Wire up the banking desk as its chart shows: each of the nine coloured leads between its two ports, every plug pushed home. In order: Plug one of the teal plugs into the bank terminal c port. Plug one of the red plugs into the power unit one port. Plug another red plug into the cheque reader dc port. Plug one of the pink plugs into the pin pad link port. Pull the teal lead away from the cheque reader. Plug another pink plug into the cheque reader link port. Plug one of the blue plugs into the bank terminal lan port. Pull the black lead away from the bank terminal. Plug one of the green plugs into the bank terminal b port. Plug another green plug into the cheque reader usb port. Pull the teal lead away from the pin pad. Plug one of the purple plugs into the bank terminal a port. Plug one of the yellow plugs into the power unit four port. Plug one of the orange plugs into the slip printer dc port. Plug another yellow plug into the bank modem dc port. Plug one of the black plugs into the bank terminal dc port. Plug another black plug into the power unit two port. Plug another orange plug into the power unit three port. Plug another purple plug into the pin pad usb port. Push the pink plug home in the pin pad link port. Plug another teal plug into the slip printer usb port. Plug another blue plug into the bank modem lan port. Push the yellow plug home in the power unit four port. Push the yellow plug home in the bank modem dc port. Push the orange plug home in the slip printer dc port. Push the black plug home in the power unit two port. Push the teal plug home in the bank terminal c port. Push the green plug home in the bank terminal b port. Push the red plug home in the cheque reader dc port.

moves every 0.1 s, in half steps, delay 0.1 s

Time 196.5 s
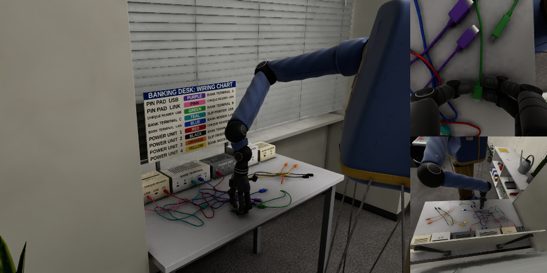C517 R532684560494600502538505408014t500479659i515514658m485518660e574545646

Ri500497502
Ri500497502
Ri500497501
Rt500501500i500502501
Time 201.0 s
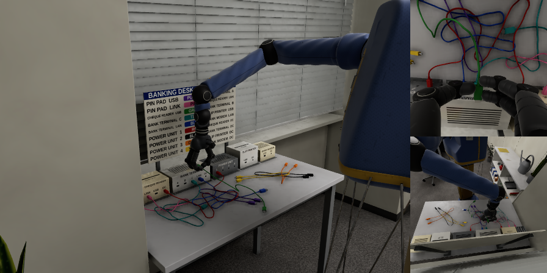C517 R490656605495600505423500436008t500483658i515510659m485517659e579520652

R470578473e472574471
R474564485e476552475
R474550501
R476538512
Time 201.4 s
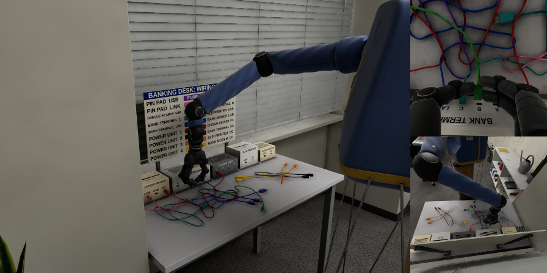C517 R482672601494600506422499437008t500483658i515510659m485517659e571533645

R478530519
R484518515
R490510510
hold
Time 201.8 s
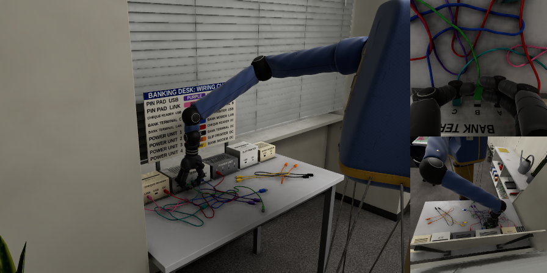C517 R478678605494600505422499437008t500483658i515510659m485517659e568538643

Rt500514493i500489495m500488495
hold
R501498498
hold
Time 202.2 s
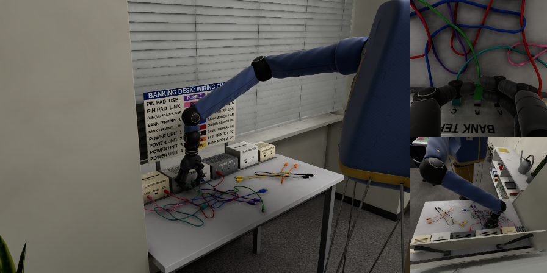C517 R478679605494600506422499437007t500483658i515510659m485517660e568539643

Rt500514492i500488494m500487494
hold
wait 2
R500494500497500498500
R499492502492500494500
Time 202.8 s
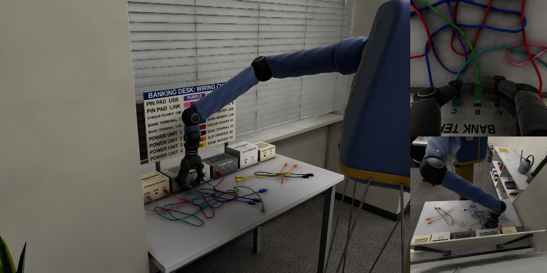C517 R478679605494600506422499437007t500483658i515510660m485517660e568539643

R496492502490498493500
R495494504494498495500
R496496505497500498500
R495498506
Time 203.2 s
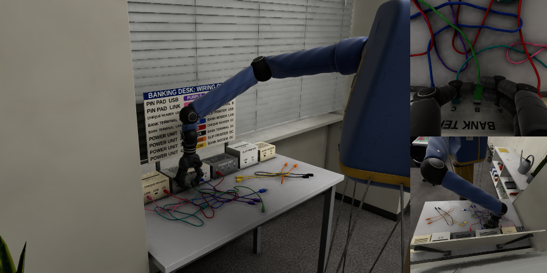C517 R477678606498600500423498436007t500483658i515510660m485517660e568539642

R495498506
R495498506
R496498505
hold
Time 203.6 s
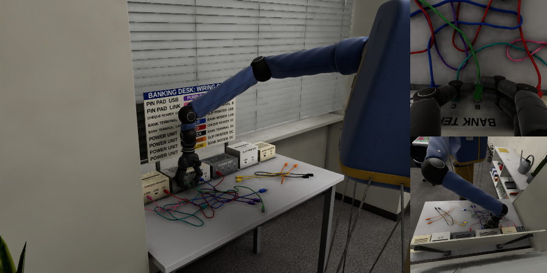C517 R476678607498600500423498437007t500483658i515510660m485517660e567539642

hold
hold
R495496506496500502500
R494496508492500504500
R496496509492500504500
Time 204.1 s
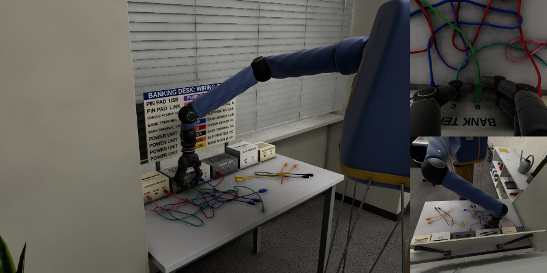C517 R476678607498600499423498437007t500483658i515510660m485516660e568539642

R495496506494500501500
R494498505500500497500
R495498504508500493500
R495498504513500492500
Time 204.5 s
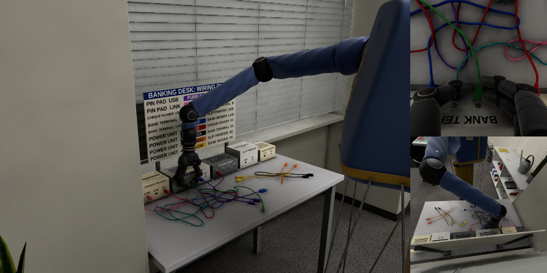C517 R476678608498600495423495437007t500483658i515509660m485517660e569540643

R495498504512500494500e464494471
R496498505504500498500
R496496505498500503500
R498498506496502505500
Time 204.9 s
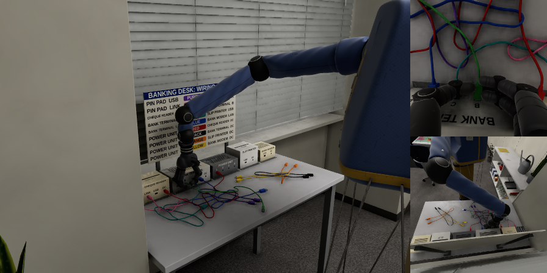C517 R476678608502600501423502436007t500483659i515509660m485516660e564538639

R498498506496502505500
R496498505498500503500
hold
hold
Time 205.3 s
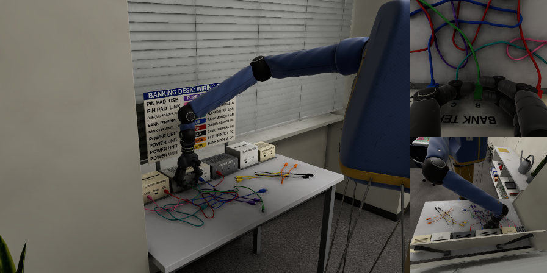C517 R476678608499600499423498437007t500483659i515509660m485516660e567539641

R494498508502502501500
R492498511503502502500
R490498513
R490500513502500504500
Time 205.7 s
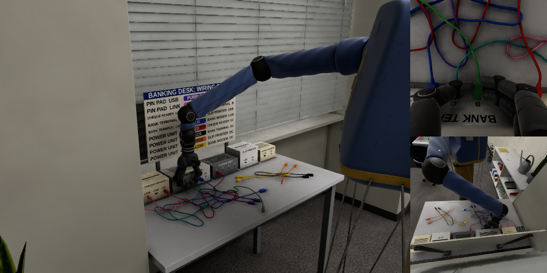C517 R475678608498600500422498437007t500483659i515509659m485516660e567539641

hold
hold
hold
R495498506t500514492i500490495m500488494
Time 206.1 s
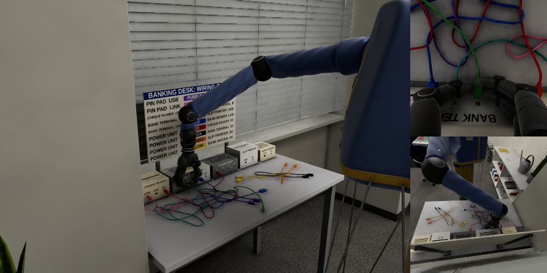C517 R475678609497600501423498437007t500483659i515509659m485516660e567539641

R498498503t500506496i500499498m500495497
R499498502t500497499i500510500m500503499
R501496498t500493500i500513501m500506500
Rt500492501i500514502m500506500
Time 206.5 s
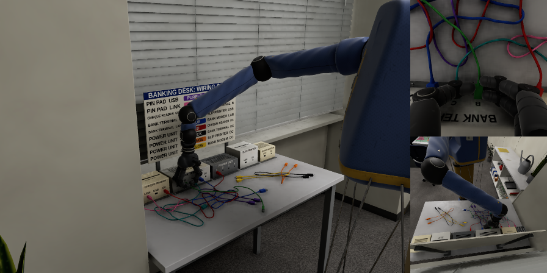C517 R475678609497600501423498437011t500482658i515513659m485518660e567539642

Rt500493502i500508501m500506500
R502488497t500494502i500503500
R506476495
R519466482500496500500i500499500m500502500
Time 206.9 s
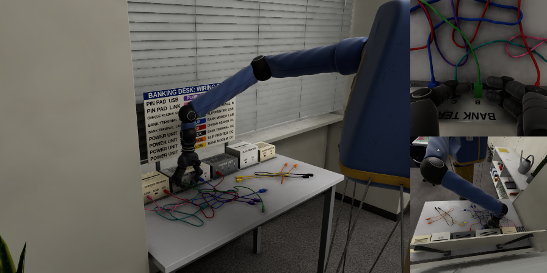C517 R475676608496600501423498437026t500475659i515523660m485524660e568538642

R535460466500486500500t500501500m500500499e512474514
R558454453501466498500t500502499m500499500e520462520
R576454449503444500500m500498500e524456525
R588464446503432500500e530462527
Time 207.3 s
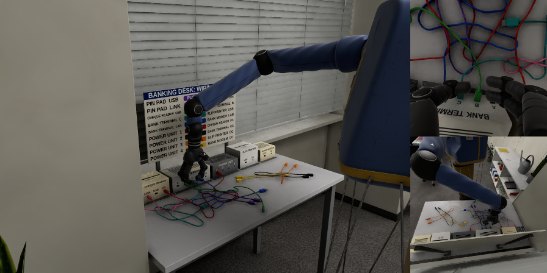C517 R485668601496600501435498424026t500474659i515523660m485524660e571531646

R592472444503430500500t500501500e529468524
R589476444503428500500e526470519
R593486442503426500500i500501500e524478518
R590488443503428500500e519480514
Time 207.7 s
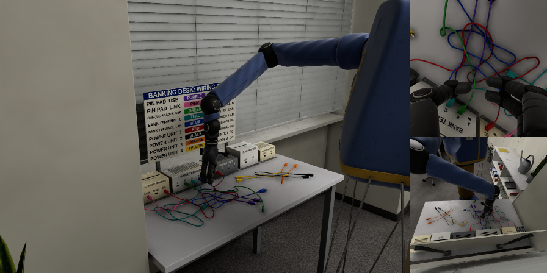C517 R504662590494600501482500402025t500475659i515523660m485523660e578523652

R593494442503428500500
R591494445502428501500e521486516
R591500445502428501500
R592506444500430503500
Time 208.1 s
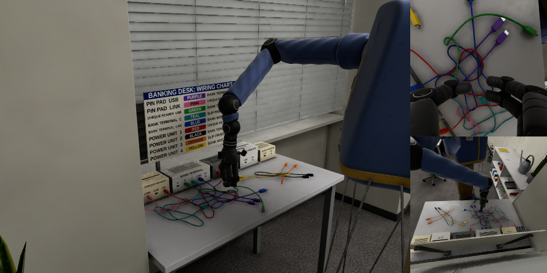C517 R523661579492600500536503407025t500475659i515523660m485523660e582519655

R592512444499430502500e518508513
R591516445499428502500e514510508
R586518449499432502500e524536511
R578522453499438502500e535562516
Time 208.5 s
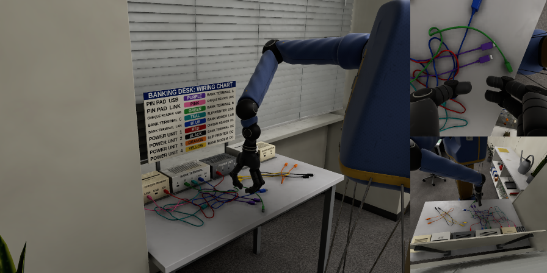C517 R542665567491600496578504438025t500475659i515523660m485523660e584520656

R568528459499446502500
R555526466499458502500
R540518473499468502500
R527512480500478500500
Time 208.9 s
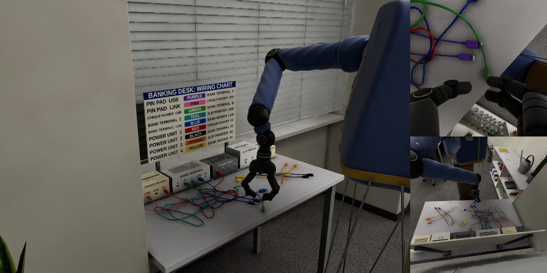C517 R556670559492599492595505470025t500475659i515523660m485523660e588530658

R517508488500488500500
R508502493500494500500
hold
hold
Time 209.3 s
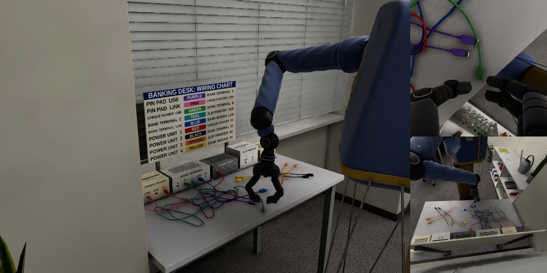C517 R559672557493599491598505479025t500475659i515523660m485523660e588533657

R501498498
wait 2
R501492498t500491500i500508500m500509500
R501486498t500486504i500517508m500517508
R500482497t500482513i500523518m500524518
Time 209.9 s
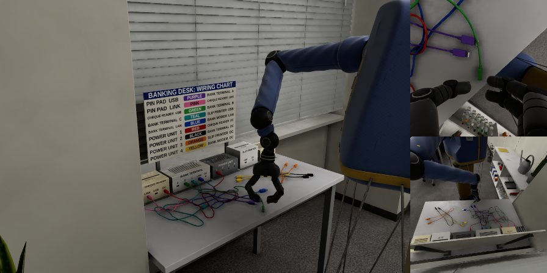C517 R559671558493599491598505478032t500472659i515527660m485526660e588533658

R501482496t500476517i500522515m500522515
R501482496t500474513i500522509m500522509
R501482496t500476506i500522503m500521503
R500484497
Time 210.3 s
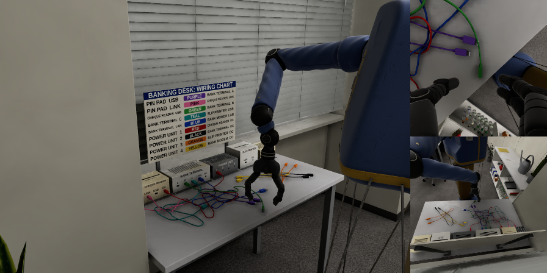C517 R559668557493599491598505478089t500443676i515554677m485554677e588531658

R501486498
R501490498t500497499m500504500
Rt500498500
hold
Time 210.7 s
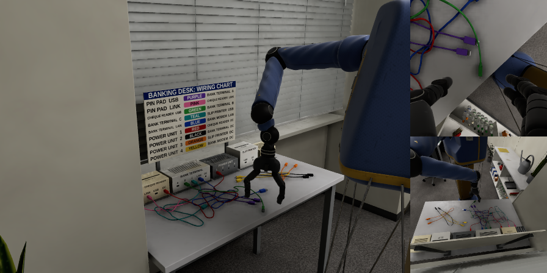C517 R559666557493599491597505478113t500432676i515568678m485567678e588529658

R502498497
R510498497501500496500e500492503
R522496497500498490500e496486499
R538496496500496483500e491488496
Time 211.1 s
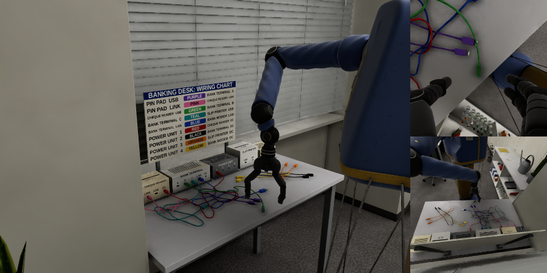C517 R560666557495599491598503479115t500430677i515568678m485568678e588528658

R554498495502494477500
R556496495502494474500
R554498495502496474500
R542506497503496480500
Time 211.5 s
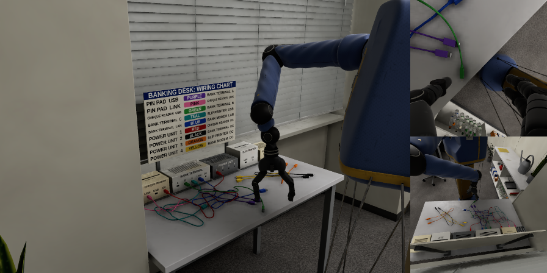C517 R571665557511599492598487482115t500430677i515568678m485568678e584526656

R528516496502498487500e498530496
R515524496500498493500e518554503
R506526499e521548506
R501522498
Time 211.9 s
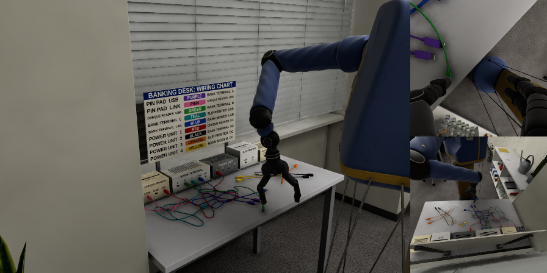C517 R577669557520598493596479484115t500430677i515568678m485568678e583532654

R500516497
R495508496
R491506498
R486506499
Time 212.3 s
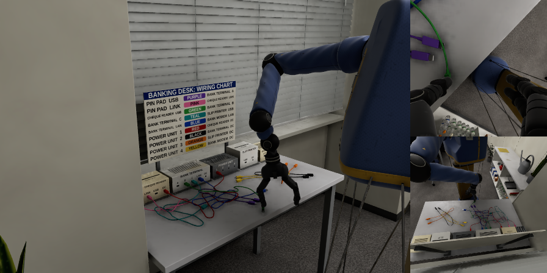C517 R576672557519598493597480484113t500432677i515568678m485568678e584536654

R484506501t500498500
R486506499
R486506499
R487510500501500496500t500498500
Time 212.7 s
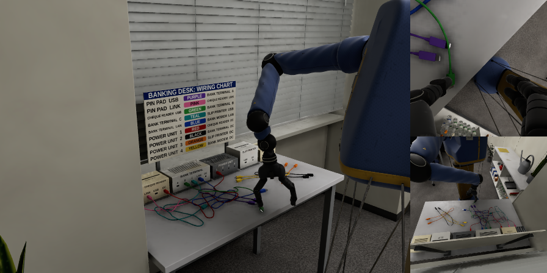C517 R572672557518598493597481484115t500430676i515568678m485568678e583536654

R490512500
R491508498
R494504498t500501500
R497492498
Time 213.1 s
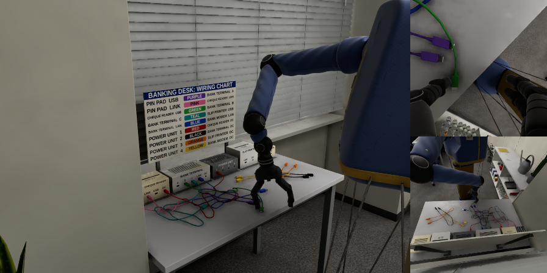C517 R570675558520598493596479484116t500429676i515568678m485568678e582537653

R500478497
R501466498
R501460498e507470510
R501468498e505476506
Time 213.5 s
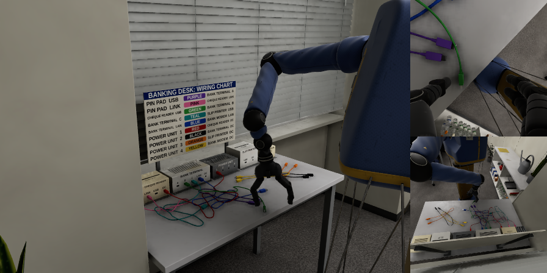C517 R570670558520598493596479484115t500430676i515568678m485568678e582535653

R500480497e504484505
R500488497
hold
hold
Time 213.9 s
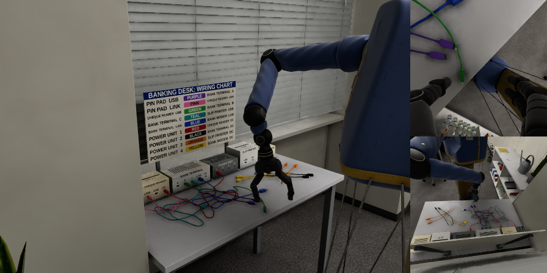C517 R570666558520598493596479484115t500430676i515568678m485568678e582531654

hold
R495502496499500504500t500509500i500492500m500492500
R486506495499500512500t500512500i500489500m500488500
R482508494499498514500t500511500i500489500m500488500
R479508494498498516500t500507500i500489500m500488500
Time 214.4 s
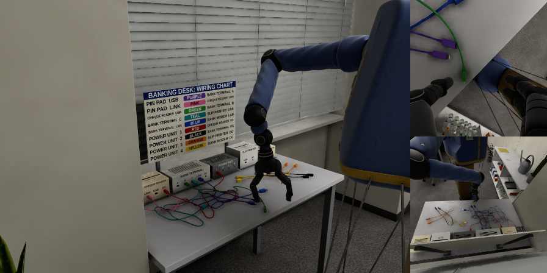C517 R568667558516598493597483484103t500437676i515562678m485562678e583532654

R478508493498500519500t500504500i500489500m500488499
R478508496498500519500t500504500i500488497m500488495
R479508494498498516500t500506500i500488491m500488489
R478510496498500516500t500508500i500488486m500486483
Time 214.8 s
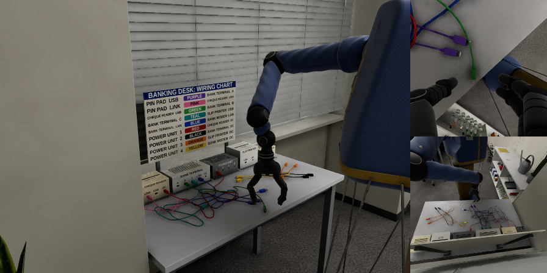C517 R563670557504600492599494485082t500444676i515549678m485547677e587534656

R481508496499500514500t500512493i500488485m500488487
R487504498499500512500t500512488i500489489m500489492
R494500495500500507500t500512485i500490495m500490498
Rt500511488i500491499m500494500
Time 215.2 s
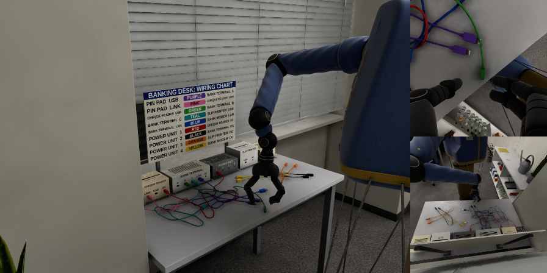C517 R559672557495599491599504486053t500457671i515533662m485532661e590537658

Rt500509493i500495500m500495500
R501498498t500506497i500495500m500497500
Rt500505500
Rt500505500
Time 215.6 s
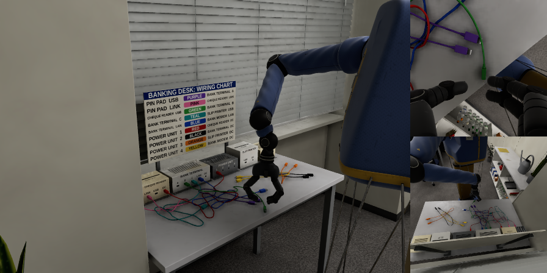C517 R559672557494599491599505485033t500469659i515525660m485524660e591538658

Rt500505500
Rm500499499
Ri500499500m500499500
R501492496t500494506i500508507m500508507
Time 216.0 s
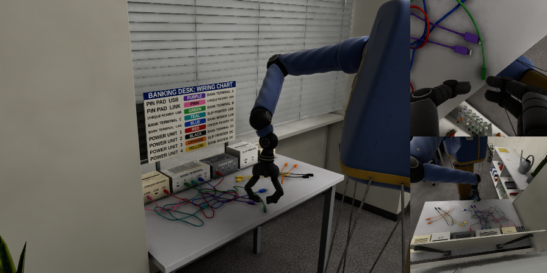C517 R559672557494599491599505485026t500474659i515523660m485523660e591538658

R501486496t500473516i500528516m500528516
R501484498t500463517i500542517m500542517
R501482498t500464511i500536510m500535510e505484506
R501480498i500522503m500522503e505482506
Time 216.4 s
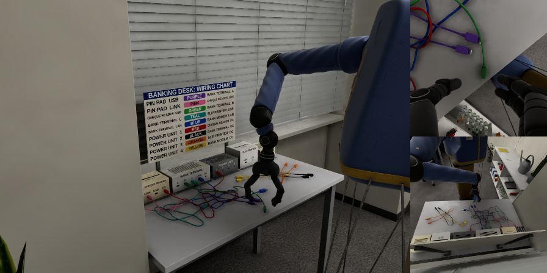C517 R559670557494599491599505485085t500446675i515554677m485554677e591536659

R500480497e507486508
R500484497e508490509
R501488496t500499499m500501500e505492506
R501492496
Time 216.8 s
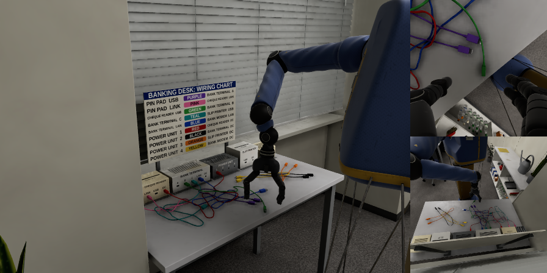C517 R559666557494599491599505485114t500431677i515568678m485568678e591533659

hold
hold
R498496499
R493496500502500504500
R481496498502498507500
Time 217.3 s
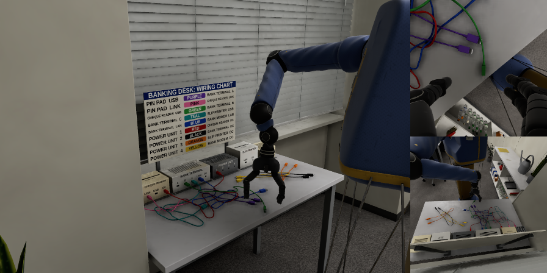C517 R558666556494599491599505485114t500431676i515568678m485568678e590532659

R467496498506498509500
R454496498508498513500
R451496498511496516500
R456498499509496514500e481498488
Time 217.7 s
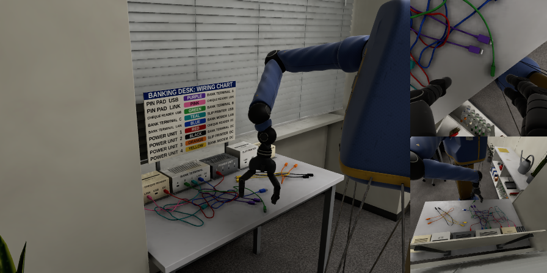C517 R551665557487599494598512487115t500431676i515568678m485568678e587533657

R468506499507498510500
R483516500
R494524498502500504500
R500526497
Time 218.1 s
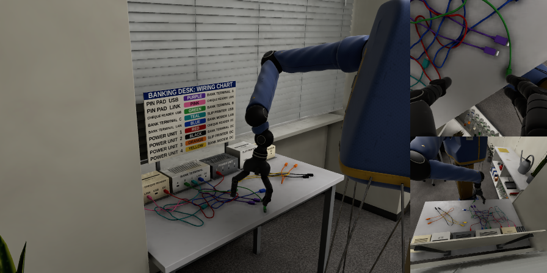C517 R544667557480598499598520490115t500431676i515568678m485568678e583534654

R502520497
R501512496
R505506496
R511504496
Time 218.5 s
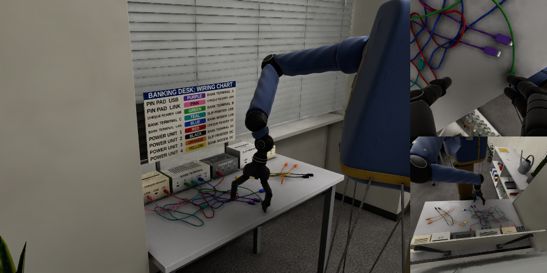C517 R544672557479598499597520490115t500431676i515568678m485568678e583537654

R515504496
R518506496
R521506496i500506500
R521508496i500508500
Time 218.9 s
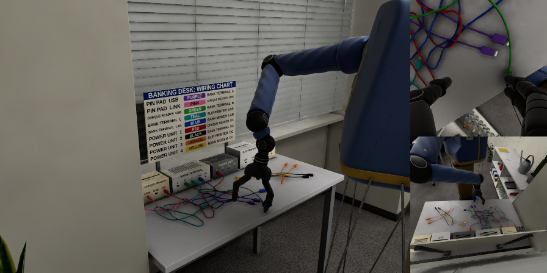C517 R546672557480598499597520490112t500431676i515562678m485568678e583538654

R518512496i500511500
R516516495i500514500
R512518497
R510506497i500501500
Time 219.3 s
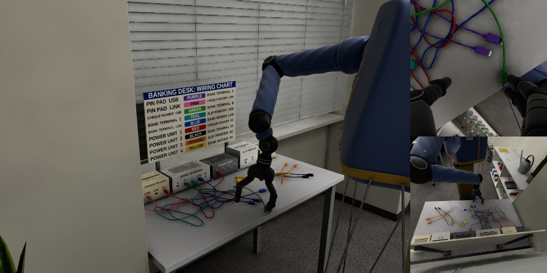C517 R549674557480598499598519490116t500430676i515570678m485568678e584540654

R505492496i500496500
R504478495e505484506
R501466496e502474507
R500460497e504470508
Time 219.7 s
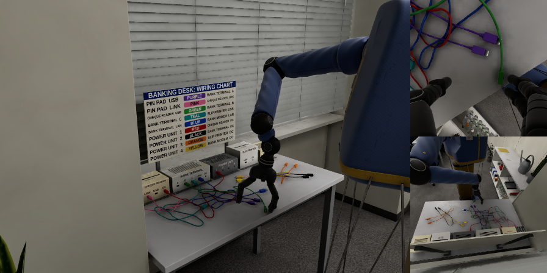C517 R551673557479598499597521490116t500431676i515570678m485568678e586540655

R500466497i500499500e504474508
R501478498
R501490498
hold
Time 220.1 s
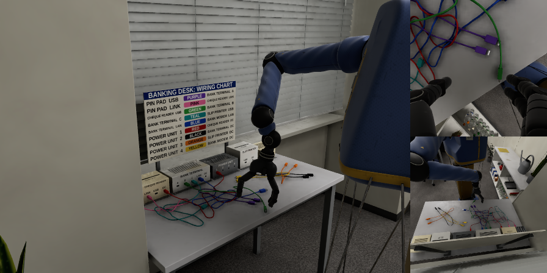C517 R550667557479598499597521490115t500430676i515569678m485568678e585535655

hold
R508500496500498497500t500508500i500491500m500491500
R514502495498498496500t500512500i500488500m500488500
R518506496496498495500i500488500m500488500
